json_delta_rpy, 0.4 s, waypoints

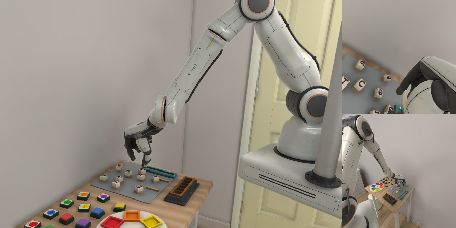R 549 295 875, 13 -21 -97, 99 5 12, 26, tips 21 34 177, 21 100 178, 9 62 106, -14 57 94, -30 55 85. Base. Camera -256 968 1326, 67 -70 -24, -71 -70 6

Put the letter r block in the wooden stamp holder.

{"arm": {"position": {"x": -3.1, "y": -1.3, "z": -1.0}, "rotation": {"roll": -17.0, "pitch": 1.0, "yaw": -3.9}, "grip": 0.18, "thumb": {"thumb_x": 0.1, "thumb_y": -0.2, "thumb_z": 0.0}, "index": {"index_x": 0.6, "index_y": -0.3, "index_z": 0.1}, "middle": {"middle_x": -0.2, "middle_y": 0.5, "middle_z": -0.8}, "ring": {"ring_x": 0.0, "ring_y": 0.0, "ring_z": -0.3}, "little": {"little_x": 0.7, "little_y": -0.2, "little_z": -0.5}}, "base": {"forward": -0.1, "left": 0.2, "turn_left": 0.0}}
